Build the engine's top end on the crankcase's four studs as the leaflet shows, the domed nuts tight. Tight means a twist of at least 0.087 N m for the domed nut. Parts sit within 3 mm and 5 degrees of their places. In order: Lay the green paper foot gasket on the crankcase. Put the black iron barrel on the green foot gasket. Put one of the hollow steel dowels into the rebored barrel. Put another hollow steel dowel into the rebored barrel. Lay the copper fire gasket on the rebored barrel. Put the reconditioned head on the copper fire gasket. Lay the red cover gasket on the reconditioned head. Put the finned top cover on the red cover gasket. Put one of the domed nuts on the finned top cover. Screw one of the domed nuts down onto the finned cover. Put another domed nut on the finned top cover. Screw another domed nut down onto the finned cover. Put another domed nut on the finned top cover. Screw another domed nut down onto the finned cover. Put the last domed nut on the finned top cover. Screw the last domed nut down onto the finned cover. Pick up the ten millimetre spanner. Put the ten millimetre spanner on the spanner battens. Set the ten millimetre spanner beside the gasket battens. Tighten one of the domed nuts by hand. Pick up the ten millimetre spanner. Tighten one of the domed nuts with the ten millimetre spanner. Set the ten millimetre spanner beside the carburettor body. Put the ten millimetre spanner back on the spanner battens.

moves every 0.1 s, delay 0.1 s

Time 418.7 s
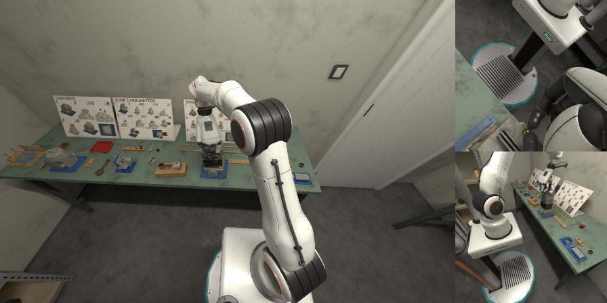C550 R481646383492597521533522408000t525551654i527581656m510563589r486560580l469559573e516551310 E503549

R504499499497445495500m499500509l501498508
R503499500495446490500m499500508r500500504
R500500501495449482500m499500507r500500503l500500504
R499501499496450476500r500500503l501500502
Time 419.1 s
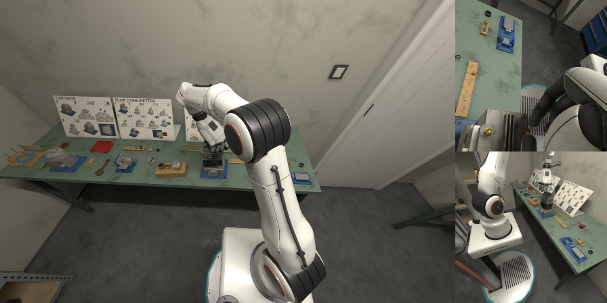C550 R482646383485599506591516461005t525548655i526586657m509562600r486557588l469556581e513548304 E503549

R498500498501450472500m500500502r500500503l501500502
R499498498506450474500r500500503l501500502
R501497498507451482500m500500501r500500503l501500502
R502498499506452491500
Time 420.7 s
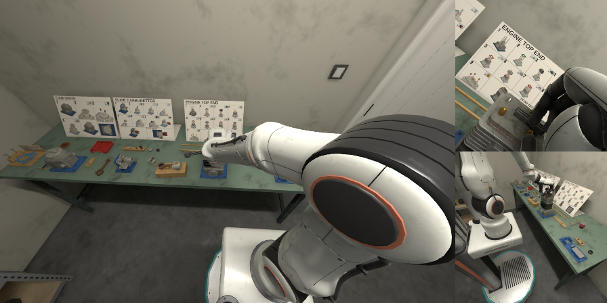C550 R483648384499595530496470595004t525548655i526586657m509562605r486557594l470556585e535531268 E503549

R501501500500501500500t500504500i500494500
Rt499499500i500494500
Rt500499500i501494500
R501499500500503500500i501494499
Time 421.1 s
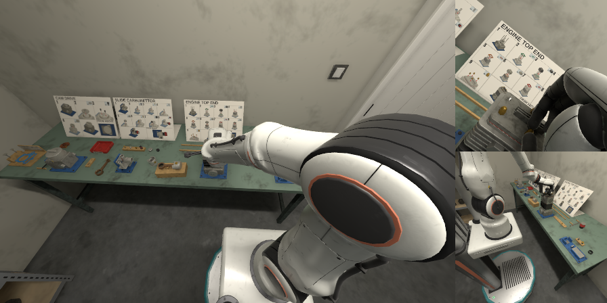C550 R483649384499595530497470595000t525551655i526580657m509561605r486557594l470556585e535531269 E503549

R501499500500515500500t501504498i501496497m500500499r500500499l500500499
R500499499500528500500t501508496i501494495m500500496r500500496l500500496
R499500498500535500500t501512494i501492494m500500495l501500496
R498500499500538499500i501493496m500500495r500500496l501501496
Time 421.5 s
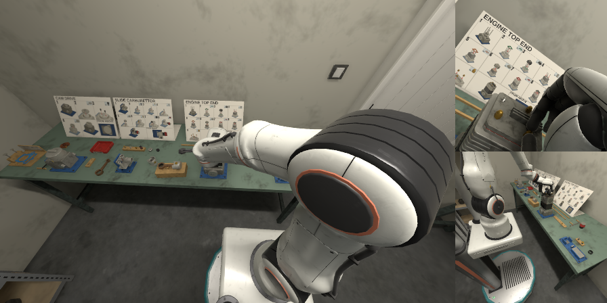C550 R484648385505595530518470594000t524550655i527576656m509561604r486557592l470556583e531532272 E503549

R498500500500540499500t501512495i501492496m500500495r500500496l501501496
R498500500499542499500t502512495m500500496r500500496
R498500501498543500500m500500496r500501496l500501497
R499501501495544506500m500500496r500501496l500501497
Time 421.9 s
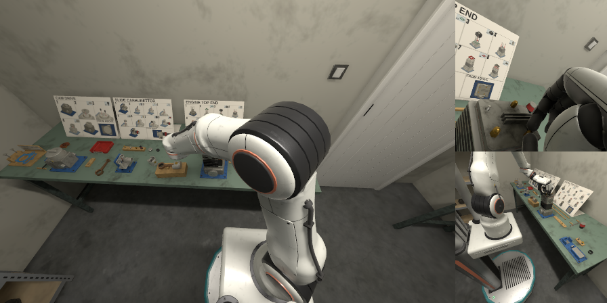C550 R484648383520595522568470567000t524551655i526576656m509562597r486557587l470557578e514539285 E503549

R501501501494545514500
R502501501495546521500m500500496r499501496l500501497
R502501501497545524500
R502501500502544525500m500501497r499501497l500501497
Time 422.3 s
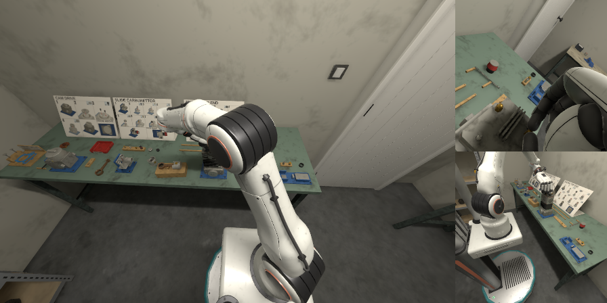C550 R483649382510599503599490510000t524552654i526577656m509562593r486558583l470558575e507548300 E503549

R501500499505545523500m500502498r500502498
R500500499505548514500
R498500501503550506500
R498500501501551502500r499502499
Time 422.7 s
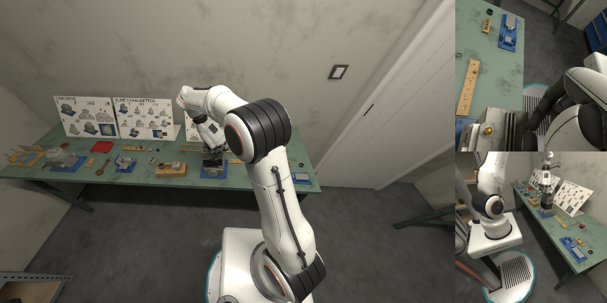C550 R482649382484598512581520446000t525553654i526578656m509563590r486560580l469559572e513548305 E503549

R498500502500550501500
R499500502500545501500
R499500502500539501500
R500500502500524502500
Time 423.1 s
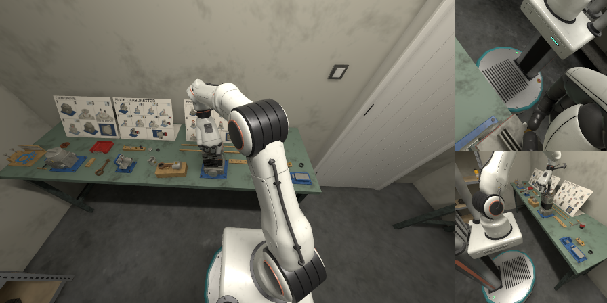C550 R481649383496598521524521405000t525553654i526578656m509564589r485561579l469559572e516552311 E503549

hold
hold
hold
R501497501t500505498i501495498
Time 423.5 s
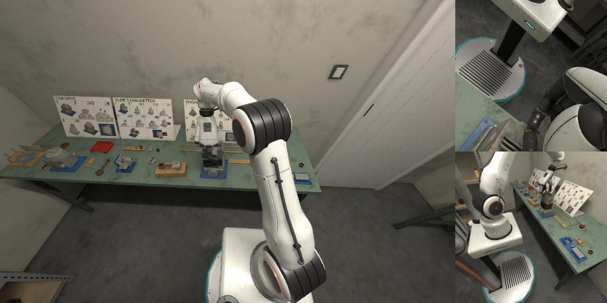C550 R481649383499598521503521402000t525553654i526578656m509564589r485561579l469559572e517552312 E503549

R501495501t499500500i500499500l500500501
R501493501501499500500t500499500i500501500l500500501
R502492500501495500500t500497500i500501499l501500500
R503494499501479500500t501496500i500502499l501500500
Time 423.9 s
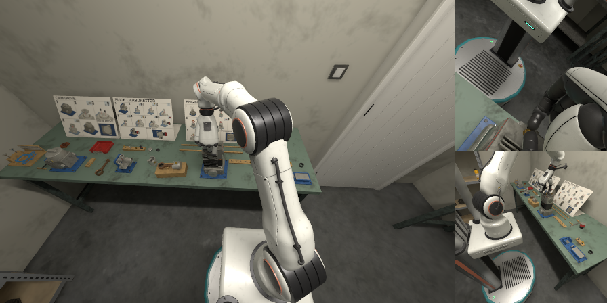C550 R481648383499598521504521402000t524553654i526579657m509564589r485561579l468559572e517552311 E503549

R504497499501461500500t500496500i499504499m500500502r500499501l501499501
R503499498500450500500i499505500m500499507r501497504l501497504
R504499498499445499500m500498510r500498504l500499503
R504499499497444495500i500502500m500499510r500498509l501498507
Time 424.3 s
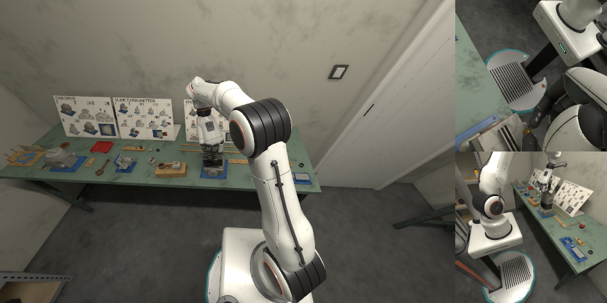C550 R481646383487597519550523416003t525549654i525583656m509563592r486560581l469558574e516550308 E503549

R502499500496446490500i500501500m500500507r500500506l501499505
R500500501495448482500m500499505r500499504
R499500500496450475500m500500503r500500503l501500502
R499500499501451472500m500500503r500500503l500500502
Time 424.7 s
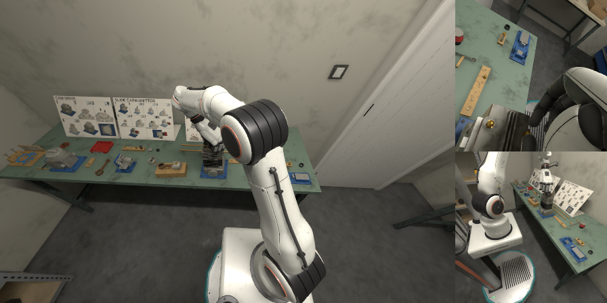C550 R482646383492600502598508480004t525548654i525586657m509562602r486558589l469556580e511548303 E503549

R499498498505450474500r500500503l500500502
R501497498507451483500r500500503l500500503
R502498499506452491500
R503499499504455497500r500499502l501500502
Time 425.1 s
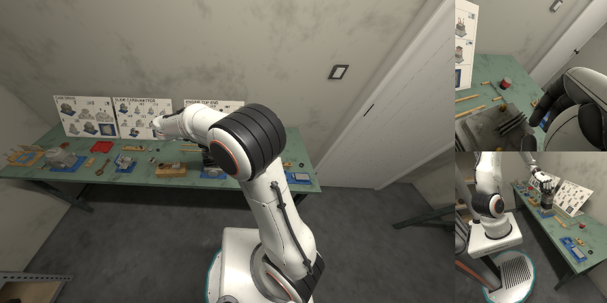C550 R484646383522597513583474549004t525548654i525586657m509561605r486558592l469556583e510543291 E503549

R502499498502458500500
R503499498501460501500
R503502499501462502500
R502505499501464502500
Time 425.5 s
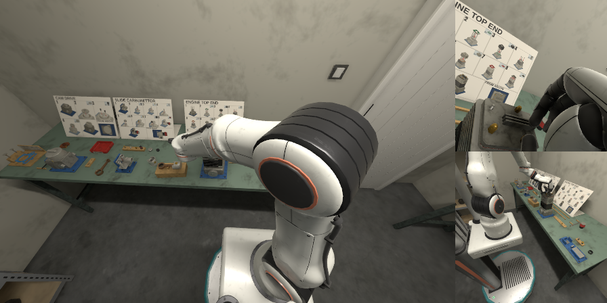C550 R484646385513595527536470588004t525548654i525586657m509562605r486557594l470556585e526533276 E503549

R502507498500469502500
R502505497500482501500t500500501
R502503498500494501500
R501502499t499497503
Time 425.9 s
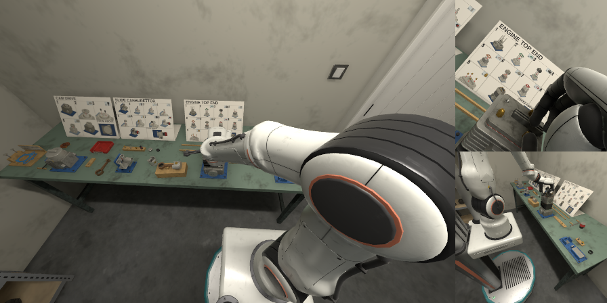C550 R483648385500595530497470595002t525551652i525586657m509562605r486557594l470556585e535531268 E503549

Rt499496503
R501502499
R501500498t499495503
R501499497t499494504
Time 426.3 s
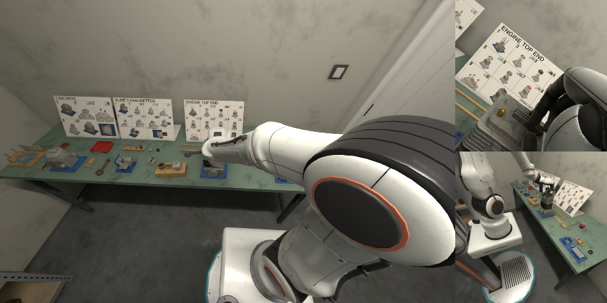C550 R483647385499595530496470595002t524550653i525586657m509562605r486557594l470556585e535531268 E503549

R501501498t500498501
R502503500t501501499
hold
hold
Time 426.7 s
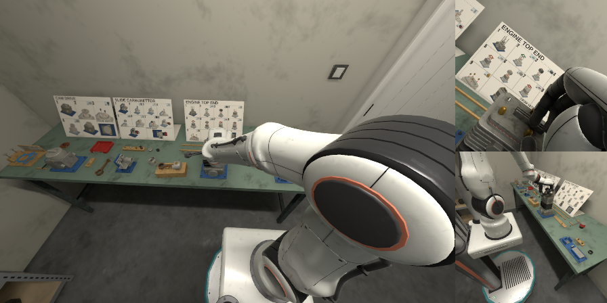C550 R483648384499595530497470595006t524546655i525586657m509562605r486557594l470556585e535531268 E503549

R501499499
Rt500501500
Rt500504500i500496500
R501501500t500505500i501495500
Rt500505500
R501501501500501500500t500504500i501495500
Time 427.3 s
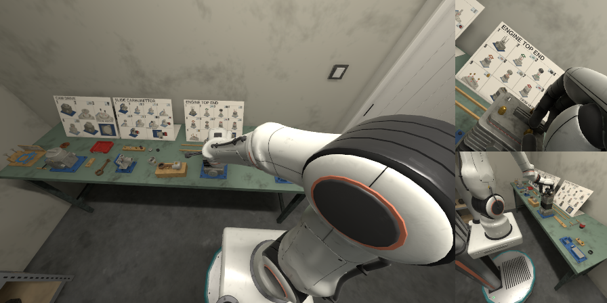C550 R483649384499595530497470595001t525550655i526583657m509562605r486557594l470556585e535531268 E503549

Rt500498500i500495500
Ri500495500
R500499500500505500500t500503498i500498498m499500499r500500499l500500499
R500499499500518500500t501508496i501495496m500500496r500500496l500500496
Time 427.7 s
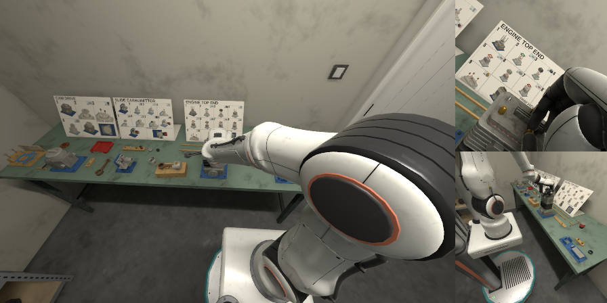C550 R483649385499595530497470595000t524550655i526578657m509562605r486557594l470556585e535531269 E503549

R499499499500530500500t502513494i502492494m500499495l501500496
R499499499500536499500i501492496m500500495r500500496l501501496
R498498499500538499500i501493497m500500495r500500496l501501496
R497498500500540500500t501512495m500500495r500500496
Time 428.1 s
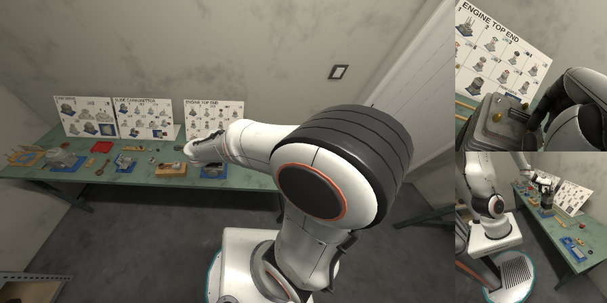C550 R484649384510595529534470589000t524552655i527575654m509561600r486557590l470556581e526533276 E503549

R497498500499541500500m500500496r500501496l500501497
R497499501498543502500i502492496m500500496r500501496l500501497
R499500502495545508500t503513494m500500496r500501496l500501497
R500500502493545516500
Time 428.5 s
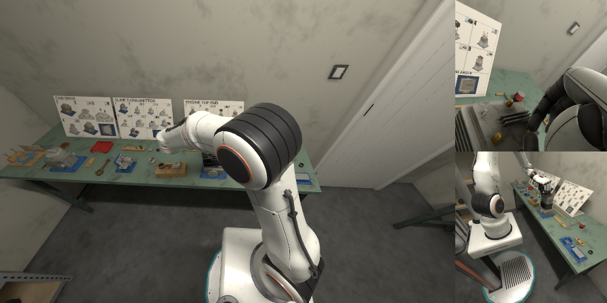C550 R484649383523596517580471553000t522553655i527576656m509562595r486558585l470558576e509542290 E503549

R501499502495545522500i501490495m500501497r500501497l500501497
R502499501498545525500
R502499500503545525500
R501498500506546521500t505511494i502490495m500502498r499502498l500501499
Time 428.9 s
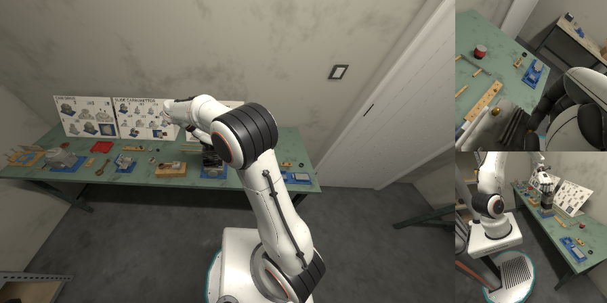C550 R483650382499600501600501490000t521554655i526577656m509562591r486558581l470559573e509549302 E503549

R500498500505547512500
R498499501502550505500
R498499502500551502500
R499499502500549502500
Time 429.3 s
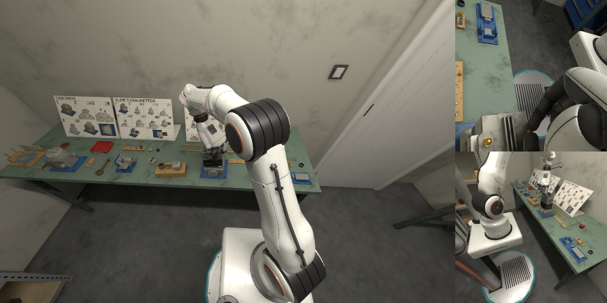C550 R482649382486598516567521429000t522554655i526578657m509564589r486560579l469560572e514549307 E503549

R500500502500545502500
R500500502500536501500
R501500502500520501500
hold
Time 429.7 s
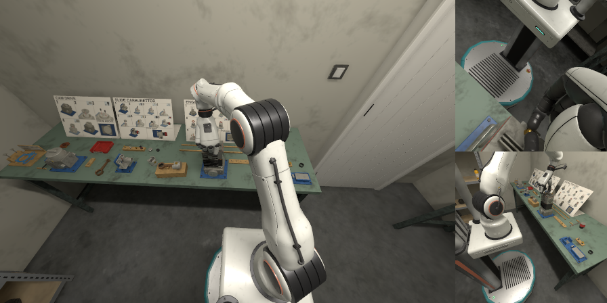C550 R481649383499598521509521403000t523554655i526578657m509564589r486560579l469560572e516552312 E503549

Rt504510496i502488493r500501500
R503500501501500501500
hold
hold
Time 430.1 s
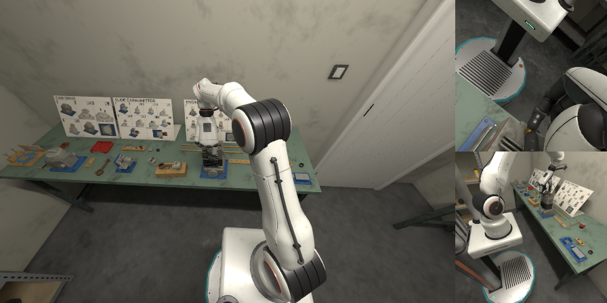C550 R481649383499598521503521402000t523554655i526578657m509564589r486561579l469560572e517552312 E503549

R503497501t503507497i502492495
R503494501t501502499i501498499
R503492501501499500500t500499500i500501500
R503492501501495500500t500498500i500501500
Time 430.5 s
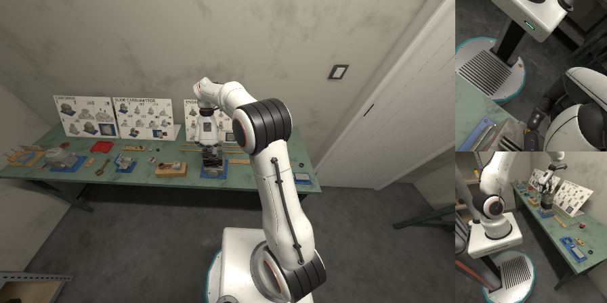C550 R481648383499598521503521402000t523554655i526579657m509564589r486561580l469560572e518552312 E503549

R503494500501478500500t499496500i499502499
R503497499501460500500t500496500i500502499
R504498498500450500500t500495500i499506499m500499505r500498503l501498503
R504499498499446499500t501497500m500498510r500496505l500498505
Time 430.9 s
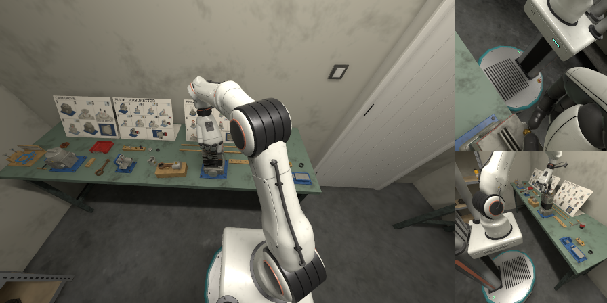C550 R481647383489597520542523412001t523551655i526581657m509564589r486561580l469560572e516551310 E503549

R504499499497445495500t501498500i499503500m500497511r500498508l501497508
R502499500496446490500m500497507r501499505l500498507
R500500501495448483500i500499500m500499505r500500503l500500504
R499501500496449475500r500500503l500500502
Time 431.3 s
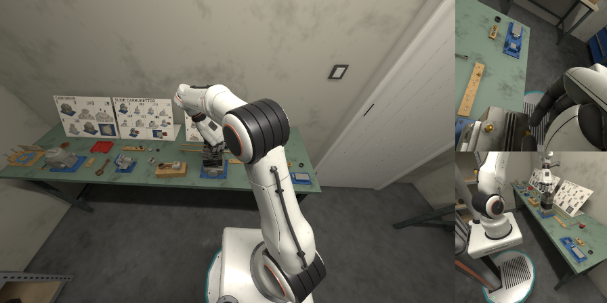C550 R482647382488599504594513470004t524548655i525586657m509560600r486558587l469556581e513548304 E503549

R499500499501450472500m500500503l500500502
R499497499506451474500m500501503r500500503l501499503
R501496498507451482500r500500503
R501498498506452491500r500500503
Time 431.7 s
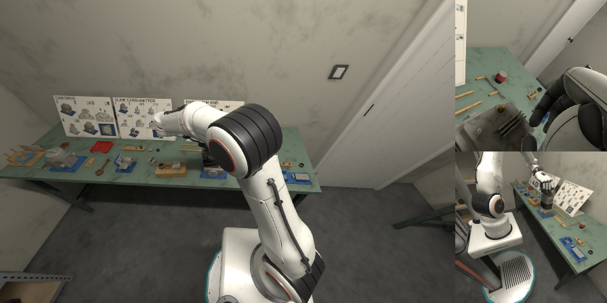C550 R484646383522597510588476541004t524548655i525586657m509561604r486557591l469556583e507545295 E503549

R503499498504454497500r500500503
R503499497502458500500l500500501
R503500498501461501500
R502502499501462502500
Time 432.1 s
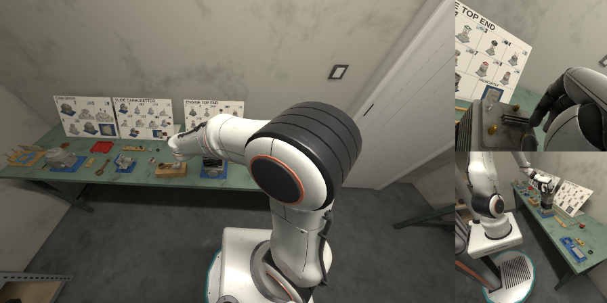C550 R484646384515595526543470585005t524548655i525586657m509561605r486557594l470556585e521535279 E503549

R502505499501463502500
R502506498500469502500
R502504497499482501500
R502501497
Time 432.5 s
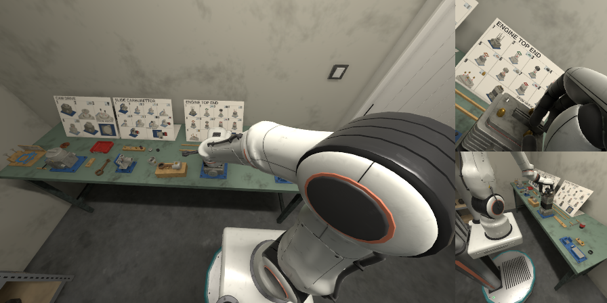C550 R483649385500595530498470595005t524548655i525586657m509561605r486557594l469556585e534531269 E503549

hold
hold
R501500500t501504500i501496500
R501501501t501505500i501495500
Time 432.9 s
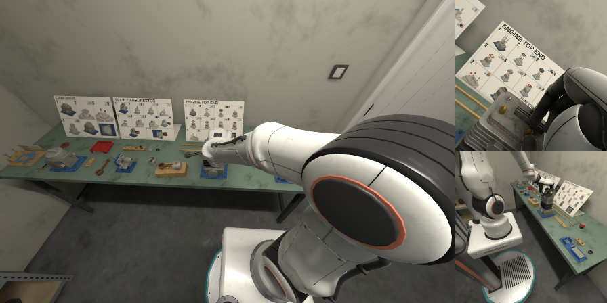C550 R483649384499595530496470595004t524548655i525585657m509561605r486557594l469556585e535531268 E503549

R501501501500501501500i500495500
Rt500504500i500495500
Rt500499500i500495500
R501499500501503500500i501494500
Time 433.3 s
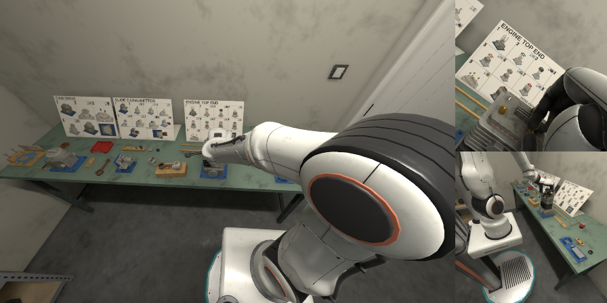C550 R483649384499595530498470595000t525552655i526580657m510561605r486557594l469556585e535531269 E503549

R500499500501515500500t500501499i500498499
R499499499500527500500t500508497i501495497m499500497r500500497l501500497
R498500499500535499500t501512495i501493495m500499495r500500496
R498500499499539499500t502514494i502491495r500500496l501501496
